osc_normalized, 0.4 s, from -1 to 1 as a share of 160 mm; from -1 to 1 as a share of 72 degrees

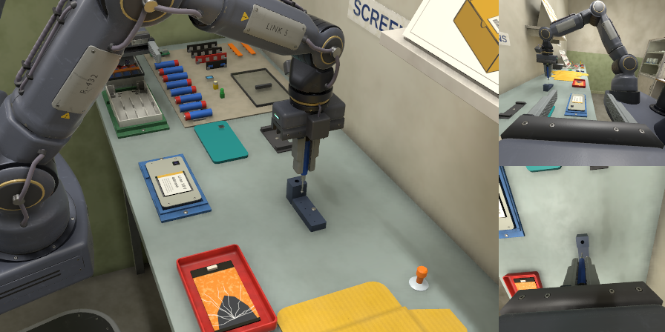R 498 -319 100, 0 0 -100, 98 -21 0, 12. L 371 100 164, -20 -98 0, -98 20 0, 94. Base. Camera -14 -908 640, 46 68 -58, 83 -55 1

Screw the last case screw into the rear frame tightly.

[-0.136, 0.203, 0.001, -0.002, 0.000, 0.143, 1.00, 0.000, 0.000, 0.000, 0.000, 0.000, 0.000, -0.70, 0.000, 0.000, 0.000]
